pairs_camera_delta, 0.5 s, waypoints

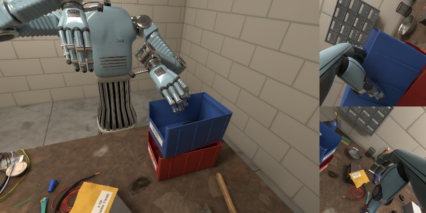R -234 -149 540, -6 84 54, 37 52 -77, 108, tips 16 23 126, 25 155 127, 7 155 127, -11 156 122, -28 156 103. L 52 0 617, 39 79 47, -31 -37 88, 53, tips 16 -55 130, 24 -128 127, 7 -121 127, -11 -121 123, -28 -119 107. Camera 543, 6 -84 -54

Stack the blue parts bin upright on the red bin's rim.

R: position x=+0 y=+0 z=+0 | L: position x=-7 y=-88 z=-35 rotation rx=+0.1 ry=+0.0 rz=-0.1 grip=-3 thumb thumb_x=+0 thumb_y=-1 thumb_z=-2 index index_x=+0 index_y=+6 index_z=+1 middle middle_x=+0 middle_y=-1 middle_z=+0 ring ring_x=+0 ring_y=-2 ring_z=+0 little little_x=+0 little_y=-6 little_z=-1
